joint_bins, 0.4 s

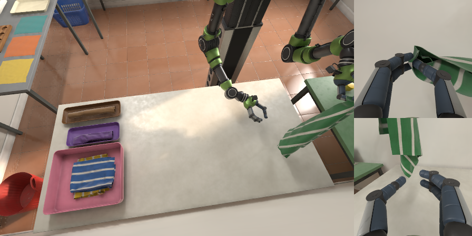R joints -19 -17 85 108 -43 -24, 486 -5 154, 94 33 -10, 33 -94 1, 28, tips 0 -24 145, 12 22 146, -12 22 146. L joints -6 13 133 17 -95 -3, 629 93 555, 93 -37 5, 0 -13 -99, 0, tips 0 5 142, 12 -7 145, -12 -7 145. Torso joints 766. Base. Camera 844 -563 1057, -44 6 -90, 16 99 -1

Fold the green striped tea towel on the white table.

123 127 131 135 134 124 35 128 133 127 128 124 127 128 124 127 110 128 131 93 125 156 0 128 128 128 128 128 128 128 128 128 128 128 128 128
